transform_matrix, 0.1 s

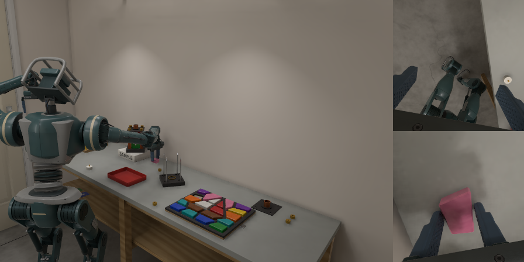R 575 -418 17, -1 -1 -100, -84 55 0, 43. L 369 288 373, 0 -1 -100, 46 -89 1, 110. Base. Camera -1375 -762 764, 96 3 -26, 4 -100 4
right matrix: -0.549 -0.836 -0.005 0.575 -0.836 0.549 -0.005 -0.418 0.007 0.001 -1.000 0.017; gripper: 0.043
left matrix: 0.888 0.460 0.000 0.369 0.460 -0.888 -0.006 0.288 -0.003 0.006 -1.000 0.373; gripper: 0.110
base: 0.000 0.000 0.000

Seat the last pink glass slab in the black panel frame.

right matrix: -0.549 -0.836 -0.005 0.575 -0.836 0.549 -0.005 -0.418 0.007 0.001 -1.000 0.018; gripper: 0.029
